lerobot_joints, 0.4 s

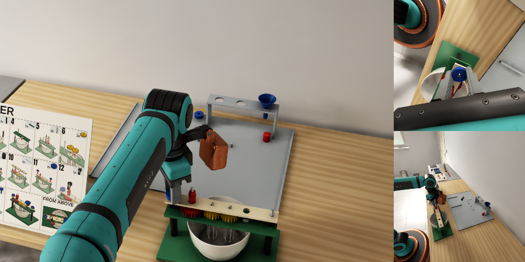R joints -4 -17 110 0 87 49, 482 25 1014, 0 -1 -100, 71 70 0, 28. Base. Camera -219 -282 1801, 74 26 -62, 33 -94 0
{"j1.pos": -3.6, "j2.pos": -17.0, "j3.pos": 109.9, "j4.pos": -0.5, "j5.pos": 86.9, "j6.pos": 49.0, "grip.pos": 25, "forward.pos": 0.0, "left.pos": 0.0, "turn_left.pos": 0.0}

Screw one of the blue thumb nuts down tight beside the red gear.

{"j1.pos": -3.6, "j2.pos": -17.0, "j3.pos": 109.9, "j4.pos": -0.5, "j5.pos": 87.1, "j6.pos": 71.9, "grip.pos": 0, "forward.pos": 0.0, "left.pos": 0.2, "turn_left.pos": 0.0}
